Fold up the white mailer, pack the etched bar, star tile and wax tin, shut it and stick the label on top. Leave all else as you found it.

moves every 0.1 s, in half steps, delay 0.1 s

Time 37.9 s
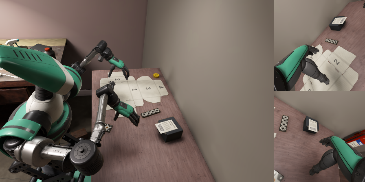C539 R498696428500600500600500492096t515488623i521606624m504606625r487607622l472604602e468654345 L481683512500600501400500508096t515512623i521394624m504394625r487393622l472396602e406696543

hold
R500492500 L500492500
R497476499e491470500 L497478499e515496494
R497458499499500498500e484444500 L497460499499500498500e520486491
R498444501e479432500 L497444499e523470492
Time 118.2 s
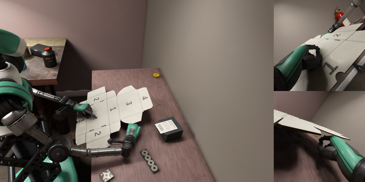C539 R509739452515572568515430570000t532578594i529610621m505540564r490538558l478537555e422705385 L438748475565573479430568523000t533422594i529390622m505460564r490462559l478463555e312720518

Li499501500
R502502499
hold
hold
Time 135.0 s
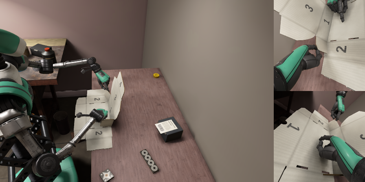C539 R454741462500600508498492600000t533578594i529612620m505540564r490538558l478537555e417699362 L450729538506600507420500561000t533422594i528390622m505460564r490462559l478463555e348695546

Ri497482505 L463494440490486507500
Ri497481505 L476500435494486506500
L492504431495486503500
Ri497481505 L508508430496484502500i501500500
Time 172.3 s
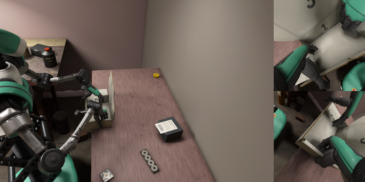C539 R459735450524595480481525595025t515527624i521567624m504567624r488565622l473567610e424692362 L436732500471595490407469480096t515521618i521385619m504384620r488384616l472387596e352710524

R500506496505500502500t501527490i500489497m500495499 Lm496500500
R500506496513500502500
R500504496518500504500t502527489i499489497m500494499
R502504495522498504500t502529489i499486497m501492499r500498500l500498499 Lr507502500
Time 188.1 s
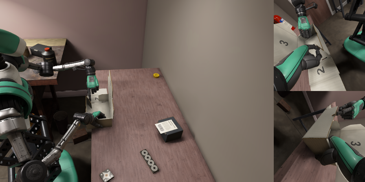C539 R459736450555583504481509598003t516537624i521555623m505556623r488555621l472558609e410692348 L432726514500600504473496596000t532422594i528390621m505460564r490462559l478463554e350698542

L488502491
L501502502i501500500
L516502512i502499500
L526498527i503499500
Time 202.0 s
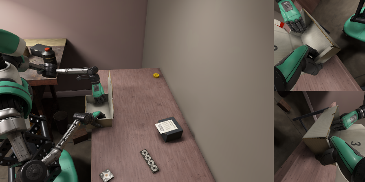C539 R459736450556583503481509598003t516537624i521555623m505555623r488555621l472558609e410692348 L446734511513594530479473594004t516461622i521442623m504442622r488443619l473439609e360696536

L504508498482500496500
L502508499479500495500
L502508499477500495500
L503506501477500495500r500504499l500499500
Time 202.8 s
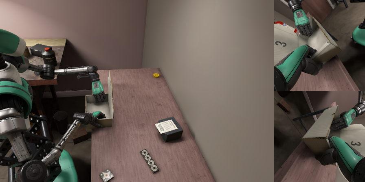C539 R459736450556583503481509598003t516537624i521555623m505555623r488555621l472558609e410692348 L446735511520598505479499598004t515460622i521442624m504441623r488442621l473439609e354700537

L504506498485500497500r501507497
Lt504472486m500506497r501508497
hold
Lt504473486
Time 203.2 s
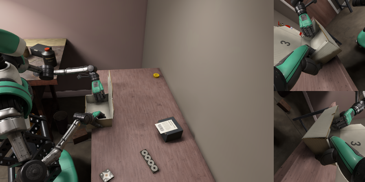C539 R459736450556583503481509598003t516537624i521555623m505555623r488555621l472558609e410692348 L446735511523597496479509597003t515460621i521442624m504441623r488441621l473439609e353701536

hold
Lt504474487i499513494
L504510495498500496500t503480491i499510496m500504498r501507497
L504516495500500491500t503485495i499507498m500502499l500501500
L502522495505498484500t502489496i500505498m500501499r501506497
L499528494509496475500t502491498i500503499m500501500l501500500
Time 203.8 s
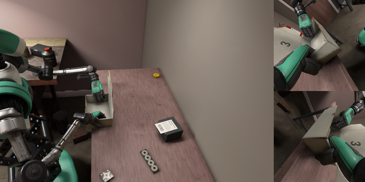C539 R459736450556583503481509598003t516537624i521555623m505555623r488555621l472558609e410692348 L446735511527596496480509598004t515461622i520442624m504441623r488441621l472439609e351702536

L497530495512498468500t502492498i500501500m500499501r500504498
L497528495514498467500i500500501r500503499l500499500
L498532496514498467500t503489497i500501501m500501501l499501500
L499538498514498467500t502486495i500503499m500502500r500499501
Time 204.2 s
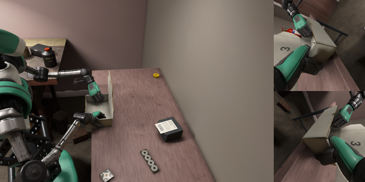C539 R459736450556583504481509598003t516537624i521555623m505556623r488555621l472558609e410692348 L446737510548588505480505598007t514464623i520444623m504440624r488443620l473439609e342706537

L497540499515498469500t502486495i500502500
R501526497 L498540501514498472500l500501500
L498540501513500475500
L496542502511502478500t501486495l500501500
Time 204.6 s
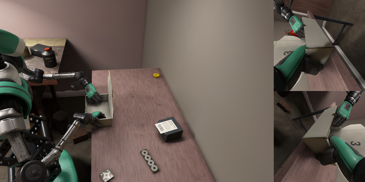C539 R459736450556583504481508598003t516537624i521555623m505556623r488556621l472558609e410692348 L446737510563576514478500598006t516465624i520445623m504442624r488442621l472440609e333709536

L496542502506504481500
L498540501l500501500
L499538503
hold
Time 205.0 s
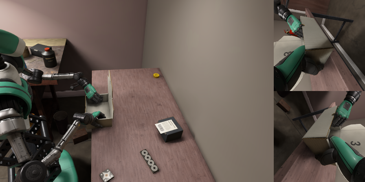C539 R459736450556583504481508598003t516537624i521555623m505556623r488556621l472558609e410692348 L446737510564574518476497597006t516465624i520444624m504442624r488442621l472441609e331710536

hold
Lt500486495i500503499l500501500
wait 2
R500522496 L496532502
R503518496 L499528503
R505512497 L502520504
R511506499 L507510505
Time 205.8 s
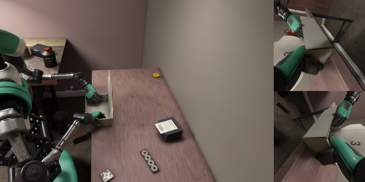C539 R459736450555583504481508598003t516537624i521555623m505556623r488556621l472558609e410692348 L446737510565574518476497597006t516464623i520444624m504442624r488442621l472443609e331710536

R529504503 L527508508
R551502506 L550506512
R570502512 L569506515500508487500
R580504513498502501500 L579508516
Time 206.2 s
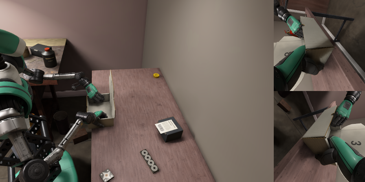C539 R463736451554584503480509598003t517538624i522556623m505556624r488556621l472558609e412692350 L451736511566572518477497597006t518464623i521444624m504442624r488442621l472443609e335710535

R583504514 L584510516
R582506513498502501500 L584510516
R582504513 L582510517
R580504513498502501500t502529486i498487495m500493497r500497499l500499500 L579510516499506494500t498490497i500502499
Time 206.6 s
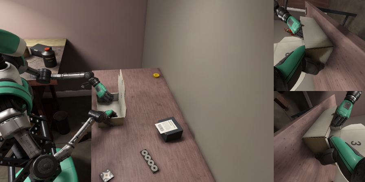C539 R478736454554584502481510598003t517538624i522556623m505556624r488556621l472558609e418695358 L467736514568572517478497598006t518464623i521444624m504442624r488442621l472443609e349706533

R571504514t501510496i499495498m500498499r500499500 L571510514501506493500t499497499i500501500
R558504510t500499500i501500500m500501500r500501500l500501500 L557510512t500501500i500499500m500499500l500499500
R535504506t500499500i501501500m500501500l500502500 L534510509t500501500m500498500r500498500l500498500
R517504502500502500500t500499500i501502500m500502500r500502500l500503500 L516510505t500501500i500497500m500497500r500497500l500497500
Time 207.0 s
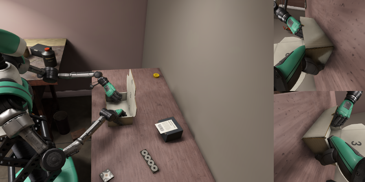C539 R492736456554584501482510598006t517536624i522557623m505557624r488557621l472557609e423696367 L481735517568571517479497598008t519466624i521444624m504442624r488442621l472442609e363700528

R506502499t500498500i500503500m500502500r500503500l500503500 L505508504498504496500t500501499i500497500m500497500r500497500l500497500
R501496497501502502500t500493500i500507501m500506500r500507500l500508500 L500502504497502499500t499505500i500493501m500494501r500493500l500493500
R492476498505504504500t499489500i500514502m500511501r500510500l500509500 L490484503494496506500t497508500i500492501m500493501r500492500l500491500
R482454496509508509500i499515501m500510501r500509500l500509500 L480460502489492513500i500493501m500494501l500491500
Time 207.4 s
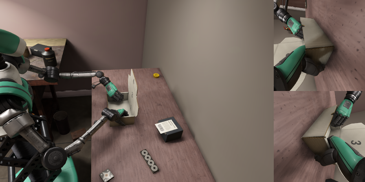C539 R494735456554584501483510598013t517533624i522561624m505561624r488561621l472562609e424696368 L482735517568571516480498598015t519469624i521439624m504438624r488437621l472438609e365698528

R472432495512512509500i499507501m499505501 L470434500485490519500i500495501m500496501r500496501l500494500
R468422492513514511500i499500500 L465422498484488525500t498501501
R468422492514514513500i500495500l500501500e495488478 L464420497484488529500
R470428491514514513500i500496500e494490481 L468426499486488528500t499500500
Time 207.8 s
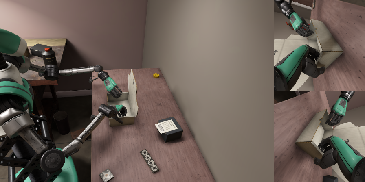C539 R489723455549587504490501599032t516525624i521573625m504570625r488570621l472571609e423693363 L477724517558581513473503596029t516476624i521432625m504431625r488430622l473429609e364696532

R478444494510510510500 L475442500487490523500
R486462496507506508500 L484462500491492516500
R495482498504504503500 L493480499
R497494499t499500500
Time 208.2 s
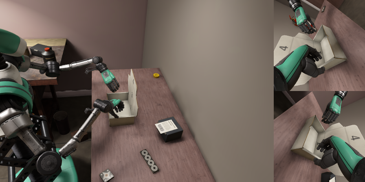C539 R484712454543590507498493600030t516524624i521569625m504570625r488570621l473571609e423691360 L471712517543590510465507593029t515476624i521431626m504431625r488430622l473428609e365692535

R500500500500500500500
R500500500
hold
hold
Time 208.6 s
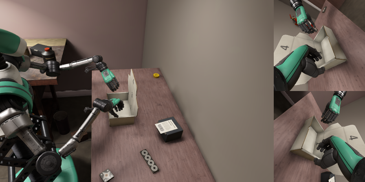C539 R484711454542590507498493600030t515524624i521569625m504570625r488570621l473571609e423691360 L471711517542590509465507593029t515476624i521431626m504431625r488430622l473428609e365691535

R497500499 L497500499
R495500498
R496500497 L497500499
hold
R500500500
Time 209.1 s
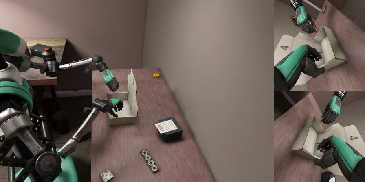C539 R483711454542590507498493600030t515524624i521569625m504570625r488570621l473571609e422691359 L470711517542590509465507593029t515476624i521431626m504431625r488430622l473428609e365692535

hold
Ri500501500
Rt500495502i500508502m500503501r500498500
Rt500483502i501518502m501514502r500484491l502492498
Rt500472500i502528500m502526501r501472473l505477487
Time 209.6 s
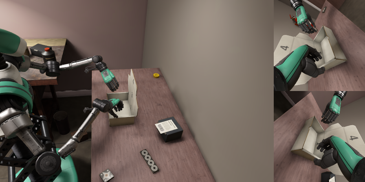C539 R483711454542590507498493600037t515521625i521574627m504572626r488568621l473571609e422691359 L470711517542590509465507593029t515476624i521431626m504431625r488430622l473428609e365692535

Rt500471497i502526497m502530499r502474453l507467465
Rt500480497m502522498r501489458l504478457
Ri501508498r500498478l501493467
Rr500502493l500500488
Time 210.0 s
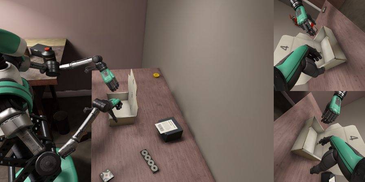C539 R483711454542590507498493600096t515490623i523603625m506604626r490540571l479537568e422691359 L470712517542590509465507593029t515476624i521431626m504431625r488430622l473428609e365692535

Rr501501497l501500498
Rm500501500r501500498l501500498
R501500497501502502500t500509501i500492501m500496500r500500498l500501497 L498498501498500501500
R503498489503504505500t500514501i500487501m500490500 L495498507496496505500
R511498478507508512500t500515501i500486501m500488500 L491500516490492510500
